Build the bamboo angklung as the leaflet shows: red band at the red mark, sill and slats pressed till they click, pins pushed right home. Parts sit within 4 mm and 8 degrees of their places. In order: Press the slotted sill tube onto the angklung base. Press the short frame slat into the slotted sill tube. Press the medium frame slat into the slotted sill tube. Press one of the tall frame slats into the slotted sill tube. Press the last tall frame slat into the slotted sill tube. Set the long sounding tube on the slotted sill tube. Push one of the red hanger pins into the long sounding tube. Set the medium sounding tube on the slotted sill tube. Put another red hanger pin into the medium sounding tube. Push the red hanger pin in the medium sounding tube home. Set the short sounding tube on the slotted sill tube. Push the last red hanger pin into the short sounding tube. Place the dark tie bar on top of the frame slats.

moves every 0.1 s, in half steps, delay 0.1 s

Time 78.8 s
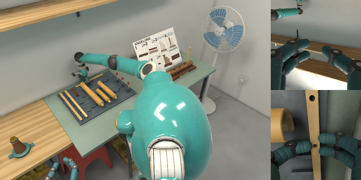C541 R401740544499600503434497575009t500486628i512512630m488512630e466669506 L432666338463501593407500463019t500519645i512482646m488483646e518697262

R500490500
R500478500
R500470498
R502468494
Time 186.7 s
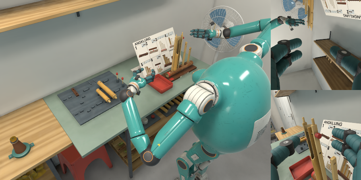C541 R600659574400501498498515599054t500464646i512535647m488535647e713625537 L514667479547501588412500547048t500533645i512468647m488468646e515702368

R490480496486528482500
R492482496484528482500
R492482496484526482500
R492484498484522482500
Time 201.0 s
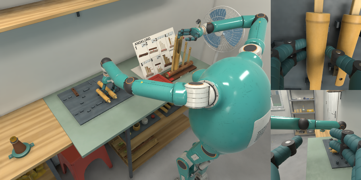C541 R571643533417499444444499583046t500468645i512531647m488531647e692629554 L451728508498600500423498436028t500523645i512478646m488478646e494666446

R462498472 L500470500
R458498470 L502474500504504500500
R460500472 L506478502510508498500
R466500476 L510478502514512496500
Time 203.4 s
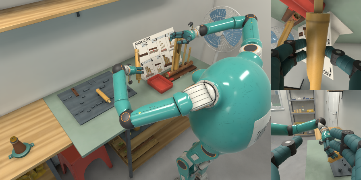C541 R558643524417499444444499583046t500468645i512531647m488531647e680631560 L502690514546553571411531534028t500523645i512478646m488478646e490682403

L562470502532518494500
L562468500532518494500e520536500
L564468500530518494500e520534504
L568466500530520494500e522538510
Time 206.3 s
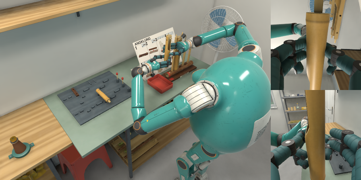C541 R547660518414501449449501586046t500468645i512531647m488531647e669646565 L545667515576500566434500576028t500523645i512478646m488478646e506706412

hold
Rt500504500i500495500m500495500
hold
Rt500504500i500495500m500495500
Rt500504500i500495500m500495500
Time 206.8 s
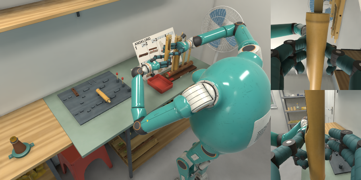C541 R548660518414501449449501586041t500471645i512528647m488528647e669646565 L545667515576500566434500576028t500523645i512478646m488478646e506706412

Rt500504500i500495500m500495500
Rt500504500i500495500m500495500
Rt500504500i500495500m500495500
Rt500499500i500495500m500499500
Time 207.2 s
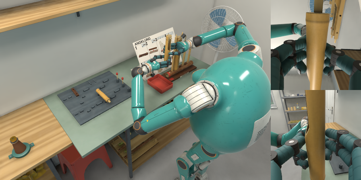C541 R548660518414501449449501586031t500474645i512523647m488523647e669646565 L545667515575500566434500575028t500523645i512478646m488478646e506706412

Rt500505499i500496499m500496499
Rt500512496i500492497m500492497
R500500498t500518494i500489496m500488496
hold
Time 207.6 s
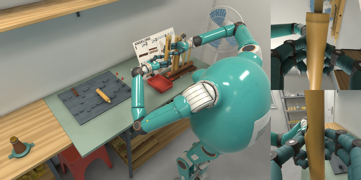C541 R548660518414501449449501586030t500475645i512521647m488522646e669646565 L545667515576500566434500576028t500523645i512478646m488478646e506706412

Ri500488496m500488497
Rm500488496
Lt500480493i500517494m500518493
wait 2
Lt500490497i500508498m500509497
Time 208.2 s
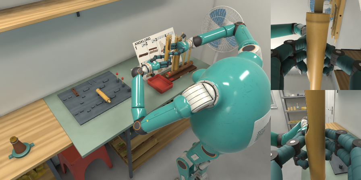C541 R548660518414501449449501586028t500476645i512521647m488521646e669646565 L545667515576500565435500576028t500523645i512478646m488478646e506706412

Lt500500499i500500501m500500501
Lt500501500i500498500m500498500
Lt500502500i500497500m500497500
Lt500503500i500496500m500497500
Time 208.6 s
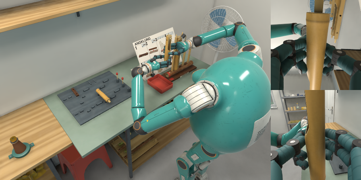C541 R548660518414501449449501586028t500476645i512521646m488521646e669646565 L545667515576500566434500576031t500525645i512476647m488476647e506706412

Lt500506500i500494500m500494500
hold
Li500497500
hold
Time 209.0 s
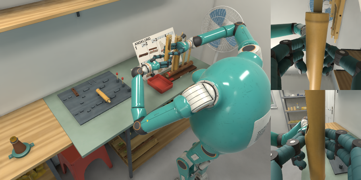C541 R548660518414501449449501586028t500476645i512521646m488521646e669646565 L545667515575500566434500575042t500530645i512471647m488471647e506706412

hold
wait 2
R510500506 L488500490
R522500512 L474500478
R532500512 L466500470500500502500
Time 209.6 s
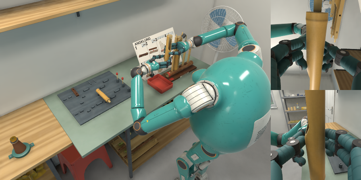C541 R549660519414501449449501586028t500476645i512521646m488521646e670645565 L543667513575500566434500575044t500531645i512470647m488470647e506706412

R540502512498498500500 L462500466e492492466
R552504516496498500500 L460500462500496500500e494494456
R564504524 L458500456500488500500
R572506540496500502500 L454500444500480500500
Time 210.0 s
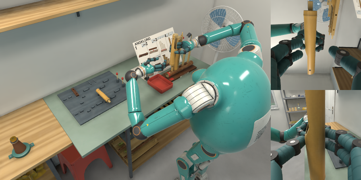C541 R559660522414501448448503585028t500476645i512521646m488521646e679642562 L534667506574500568432500574044t500531645i512470647m488470647e505705404

R574504558496500506500 L448498434500474500500
R572504570498498506500 L446500430500472500500
R568506576500498506500 L444500432500474500500e527494408
R568508578502498506500 L450500440500476500500
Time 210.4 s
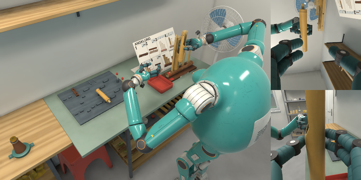C541 R575661535415497448448503585028t500476645i512521646m488521646e693638556 L523667491559500581419500559044t500531645i512470647m488470647e509706386

R572508576502496506500 L460498450500480500500
R574508574502496506500 L470500462500486500500
R570508576504494506500 L478500474500490500500
R552508582506492508500 L490500488
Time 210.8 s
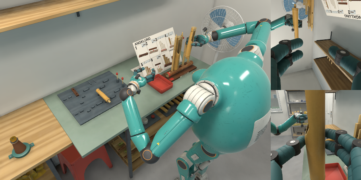C541 R591663551416494446446499584028t500476645i512521646m488521646e700635551 L514667481547501588412500547044t500531645i512470647m488470647e514705372

R528510586506492508500
R498510578504492506500
R478506564502494506500e446528534 L498500500
R472504546502496504500
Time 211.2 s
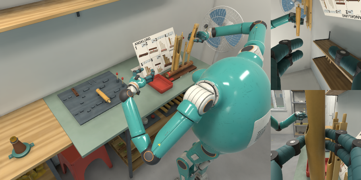C541 R596665568420492441441493581028t500476645i512521646m488521646e695640555 L513667480546501589411500546044t500531645i512470647m488470647e516705370

R476500530
R486498514500500502500
R494500504
hold
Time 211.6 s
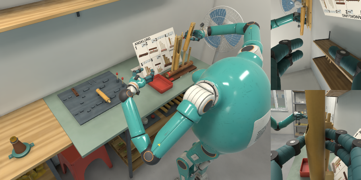C541 R592665574421491440440492580028t500476645i512521646m488521646e687644559 L513667480546501589411500546044t500531645i512470647m488470647e515705370

hold
R494516502502500502500
R490530502506498504500
R490538502510496506500
R490540504514494506500
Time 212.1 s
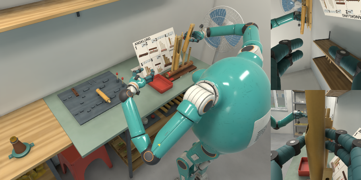C541 R591668574421491439440490579028t500476645i512521646m488521646e685646560 L513667480546501589411500546044t500531645i512470647m488470647e515705370

R490546504514494502500
R492548502510496498500
R494542504506498498500
R494532504504498498500
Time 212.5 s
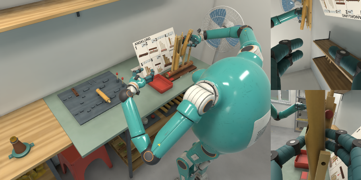C541 R589678575424495435437481575028t500476645i512521646m488521646e680651562 L513667480546501589411500546044t500531645i512470647m488470647e515705370

R496516502
hold
hold
R500510500502504498500
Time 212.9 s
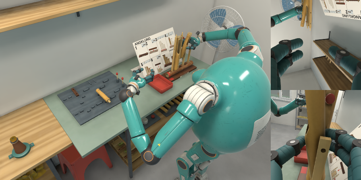C541 R588682575424497435436480574028t500476645i512521646m488521646e678653563 L513667480546501589411500546044t500531645i512470647m488470647e515705370

R500520502502506496500
R502524502502506494500
R500526502502508494500
R500526504500508496500
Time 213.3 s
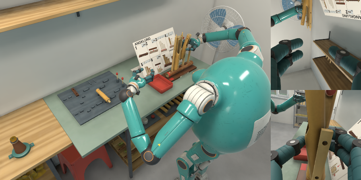C541 R588686575422500437438481576028t500476645i512521646m488521646e679654562 L513667480546501589411500546044t500531645i512470647m488470647e515705370

R500524504498506498500
R498524504496506498500
R498524504494504498500
R498520504494502498500
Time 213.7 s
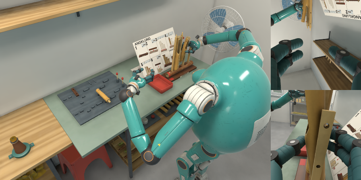C541 R588692576419501441442483580028t500476645i512521646m488521646e680656562 L513667480546501589411500546044t500531645i512470647m488470647e515705370

R498518502494502496500
R498514502492504496500
R498508502492504496500
R498506502494502494500
